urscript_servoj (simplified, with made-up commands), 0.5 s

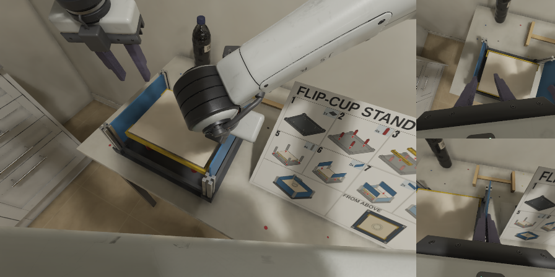R joints 119 2 -118 117 -99 79 -43, 427 -47 965, 51 -24 -83, -42 -91 1, 3. L joints 117 45 -106 107 -86 79 -120, 506 201 1049, 29 0 -96, 0 -100 0, 50. Torso joints 375. Base. Head 3 56. Camera 141 4 1331, 56 3 -83, 5 -100 0
right: servoj([2.0838, 0.0402, -2.0529, 2.0334, -1.7232, 1.3765, -0.7570])
right: rq_move(249)
left: servoj([2.0449, 0.7905, -1.8531, 1.8701, -1.4982, 1.3843, -2.0861])
left: rq_move(156)
set_torso([0.375])
set_base([0.000, 0.000, 0.0000])
set_head([0.0520, 0.9786])

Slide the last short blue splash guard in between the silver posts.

right: servoj([1.9734, -0.0178, -2.1565, 2.0085, -1.8508, 1.3260, -0.6538])
right: rq_move(255)
left: servoj([2.0431, 0.7909, -1.8543, 1.8717, -1.5006, 1.3821, -2.0847])
set_torso([0.376])
set_base([0.000, 0.000, 0.0001])
set_head([0.0514, 0.9775])
